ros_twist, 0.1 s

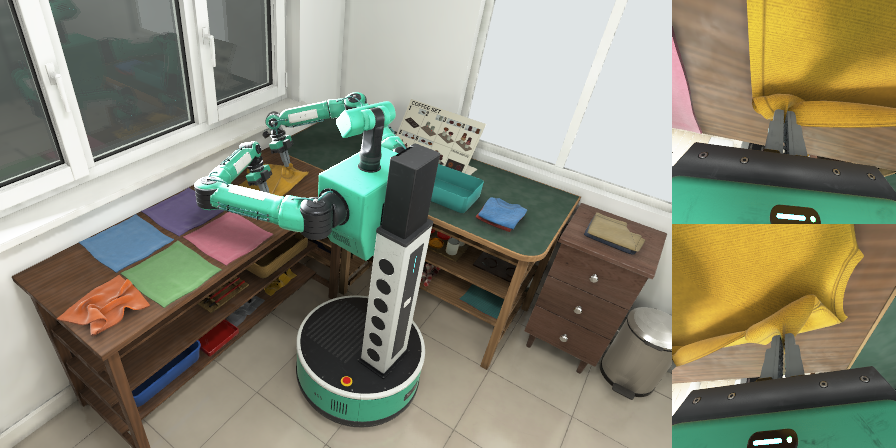R 635 -179 846, -34 -5 -94, 17 -99 -1, 4. L 545 36 812, -36 -7 -93, 18 -98 0, 3. Base. Camera -759 1210 1963, 49 -63 -60, -76 -64 5

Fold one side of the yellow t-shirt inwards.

right_twist: {linear: {x: 0.065, y: 0.010, z: -0.081}, angular: {x: -0.03, y: 0.27, z: 0.00}}
right_gripper: {position: 0.007}
left_twist: {linear: {x: 0.029, y: 0.010, z: -0.034}, angular: {x: -0.05, y: 0.39, z: 0.01}}
left_gripper: {position: 0.002}
cmd_vel: {linear: {x: 0.000, y: 0.000}, angular: {z: 0.00}}
